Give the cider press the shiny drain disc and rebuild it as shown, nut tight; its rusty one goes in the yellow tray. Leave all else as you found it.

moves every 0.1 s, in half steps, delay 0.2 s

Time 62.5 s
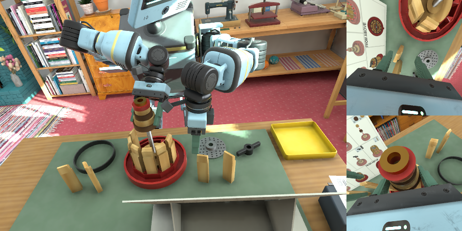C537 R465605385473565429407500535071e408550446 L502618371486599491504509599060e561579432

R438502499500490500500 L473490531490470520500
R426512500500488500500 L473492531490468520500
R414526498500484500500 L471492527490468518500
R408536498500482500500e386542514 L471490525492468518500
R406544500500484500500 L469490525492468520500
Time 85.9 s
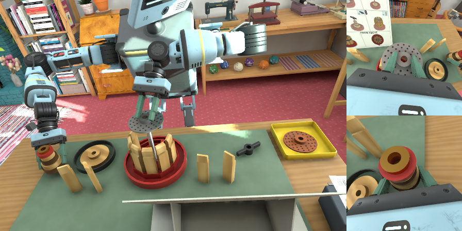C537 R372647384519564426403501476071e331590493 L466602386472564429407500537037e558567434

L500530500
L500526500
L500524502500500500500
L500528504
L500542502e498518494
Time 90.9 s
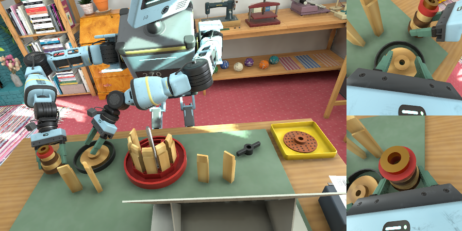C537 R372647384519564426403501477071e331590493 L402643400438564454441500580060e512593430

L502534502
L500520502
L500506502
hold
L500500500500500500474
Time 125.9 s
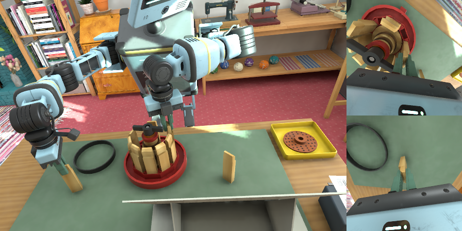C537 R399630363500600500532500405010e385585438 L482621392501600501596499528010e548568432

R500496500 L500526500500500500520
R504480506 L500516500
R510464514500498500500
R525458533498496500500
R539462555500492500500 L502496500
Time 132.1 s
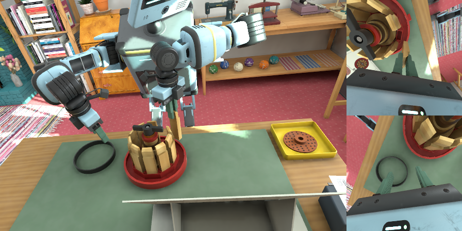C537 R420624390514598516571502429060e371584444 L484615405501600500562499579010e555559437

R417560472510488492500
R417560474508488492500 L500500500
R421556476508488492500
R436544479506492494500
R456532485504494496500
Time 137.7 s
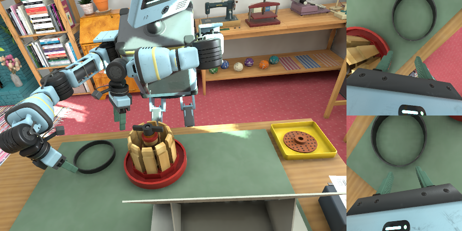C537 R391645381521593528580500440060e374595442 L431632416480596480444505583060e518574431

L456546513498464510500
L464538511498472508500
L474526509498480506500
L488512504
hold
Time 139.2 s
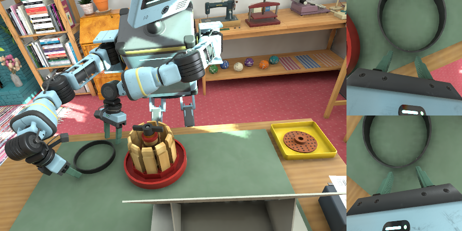C537 R391654382521593529580500440060e373599443 L418654419479594472420500560060e505586433

R508500512 L492502488e496520500
R508498512 L494500490e498518500
R510496512 L494496486e498516500
R510484512 L494482484e494498502
R512468512 L496462484e500486500
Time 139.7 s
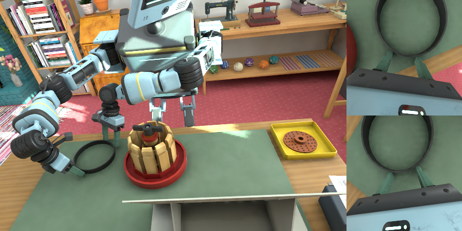C537 R392654384521594527579500439060e368600445 L416654418480594473420500560060e504591433

R514446510e498472502 L498440484e504472502
R514432512506500496500 L500428484496502504500e506464500
R514408510504502496500 L502404480494504504500
R516402512504504496500 L506394480494504504500
R522394512506506496500e512446500 L514388478496508504500
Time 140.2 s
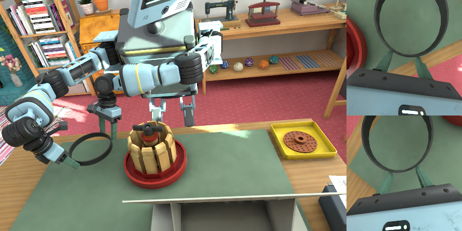C537 R392638384521594526578500437061e368591445 L417638417480595474421500562060e506583433

R532396511506510496500e516440498 L525392475496510504500
R548402509504516496500e518444502 L545402469494518506500
R564414511504522496500e518450502 L565416463496524506500
R582430508504526496500e520460502 L579430460496528506500
R596448506504528494500 L587446458496530506500
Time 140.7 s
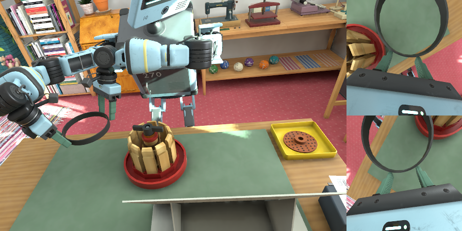C537 R399612384524594522567500426061e372576446 L429612413476595478432500573061e518572432

R608466506504528494500 L591464458496528506500
R618482503504526494500 L593478460496526506500
R622492503502524494500 L591486462496526506500
R626498503502522492500 L589494464496526506500
R628502501502522492500 L587498466496524508500
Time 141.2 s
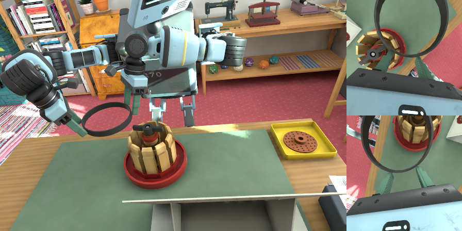C537 R422604382529595515545501411061e378572443 L458604402472595485453500588061e545573430

R626504501502522492500 L585500466496524508500
R610502504502518492500e544494489 L579502468496522508500
R586500506502514490500 L565500473496516508500
R556498507 L534500483498508506500
L504498492
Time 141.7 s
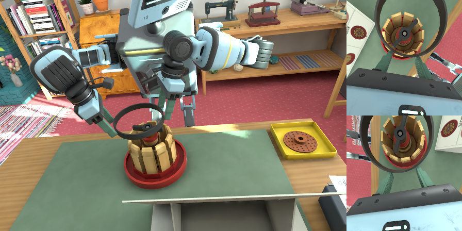C537 R446605381532594510528500404061e389570440 L484605393468594491470500596061e565579433

hold
hold
hold
R518516508 L492516500
R518534510 L492536500
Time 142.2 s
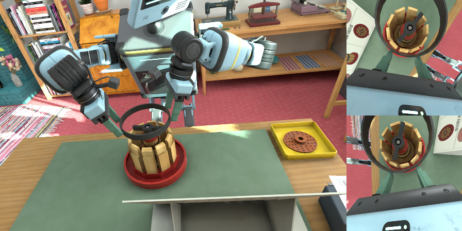C537 R447605381533594509526500404061e389571440 L486605393468594491472499596061e566580434

R516544508 L490544500
R516544508 L490542498
R514538508 L490536500
R516530508 L490530500e506510502
R514526508 L490526498
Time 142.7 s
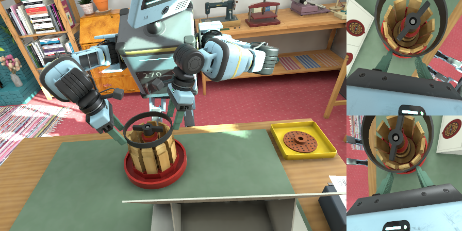C537 R448616381533594509527500404061e386576439 L487616393468594491472499596061e569586434

R514526508 L490524498
R514526508 L488522498
R514520506 L490518498
R514516506 L490516498
R514514506 L492512498
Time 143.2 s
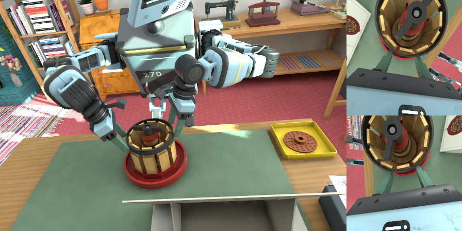C537 R448623381533594509527500404061e385579439 L487623393468594491472499596061e570589434

R506506504 L498504500
R496498500 L508496504
R484494496 L516492508
R478486494 L522486508
R486466496 L514464506
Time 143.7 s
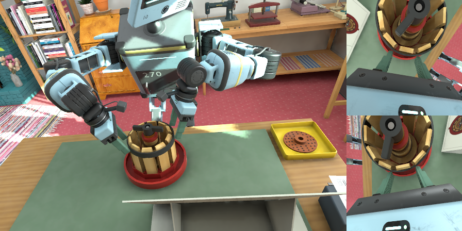C537 R446624381535593510528500404060e384580439 L489624394467594490471500596060e573590435

R492446498 L506444502
R490444506 L500440500
R480454516500500502540 L504448500
R459468533500500500540 L522464502
R441476549500500500540 L542476503500500500540
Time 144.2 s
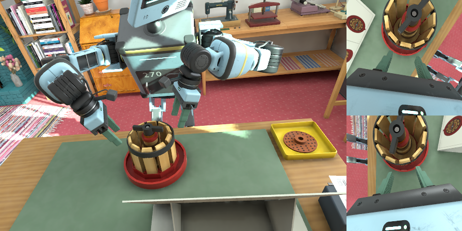C537 R442612382534593510528500404064e382575441 L491611394466594490471500596060e573584436

R429478560500500500532e415486546 L568482505500500500540
R429478560 L584484504500500500540
R443484547 L576488504e549498533
R461488533 L552490503
R478494516 L526496499
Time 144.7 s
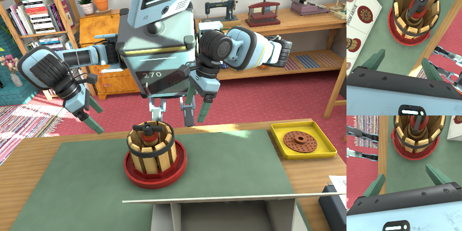C537 R425606397535593509528499404110e362573453 L509606395466594490471500596110e585583443

hold
hold
hold
hold
hold
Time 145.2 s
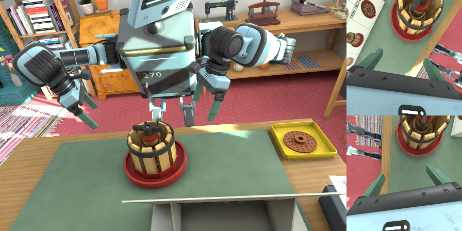C537 R423606399535593510528500404110e360573454 L512605395466594490471500596110e587583445

L500500500
hold
hold
hold
hold
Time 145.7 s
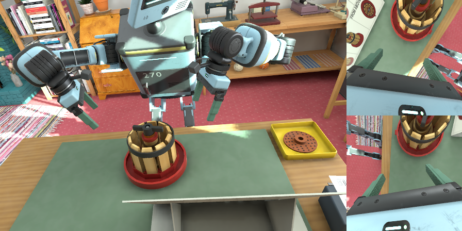C537 R423606399535593510528500404110e360573454 L512605395466594490471500596110e587583445

hold
hold
hold
hold
hold
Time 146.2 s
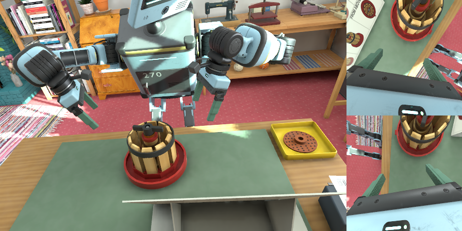C537 R423606399535593510528500404110e360573454 L512605395466594490471500596110e587583445

done
